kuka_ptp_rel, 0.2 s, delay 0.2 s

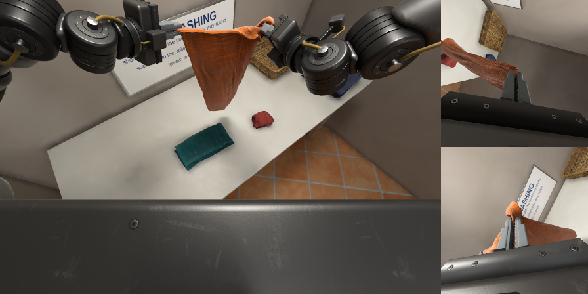R joints 128 27 -146 136 14 -68 172, 572 -121 567, 92 35 -19, 10 -66 -75, 5. L joints 78 43 -60 132 -55 -43 29, 573 112 573, 79 -54 -29, 24 -17 96, 3. Torso joints 942. Base. Head 0 63. Camera 111 -1 818, 46 0 -89, 0 -100 0

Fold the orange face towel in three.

R: PTP_REL {A1 1.05, A2 -1.85, A3 -1.25, A4 -0.19, A5 -0.81, A6 -0.57, A7 2.93}
R: GRIP(3.8)
L: PTP_REL {A1 -0.41, A2 0.30, A3 0.24, A4 -0.21, A5 0.53, A6 0.28, A7 -0.72}
L: GRIP(0.0)
SET_base({forward 10.0, left -0.5, turn_left -6.63})
